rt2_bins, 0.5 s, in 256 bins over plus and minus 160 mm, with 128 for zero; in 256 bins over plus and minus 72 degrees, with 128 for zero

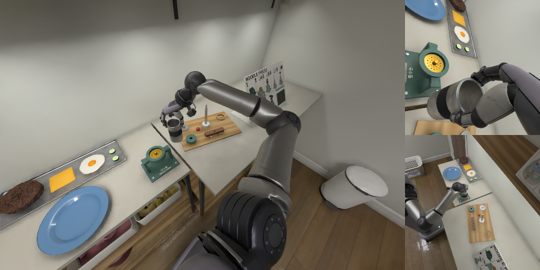R 462 -293 208, 0 -1 -100, 82 57 -1, 49, tips 12 7 105, 21 69 105, 5 69 105, -8 36 47. Base. Head -49 47. Camera 103 -63 587, 45 -51 -73, -75 -66 0

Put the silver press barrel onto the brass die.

0 142 193 122 128 128 168 148 128 128 128 128 128 128 128 128 128 128 128 128 128 128 128 128 128
